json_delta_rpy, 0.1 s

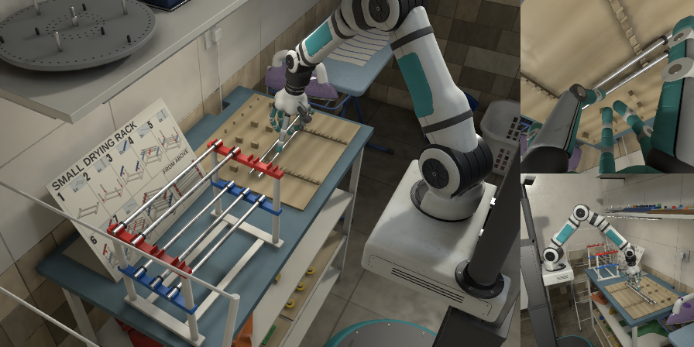R 585 -230 958, 17 2 -99, 99 1 17, 20, tips 0 -18 146, 113 -37 129, 10 15 146, -10 15 146, -113 -37 129. Base. Camera -2 918 1921, 38 -64 -67, -86 -51 0

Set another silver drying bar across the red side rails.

{"arm": {"position": {"x": -0.2, "y": -4.6, "z": -8.3}}}
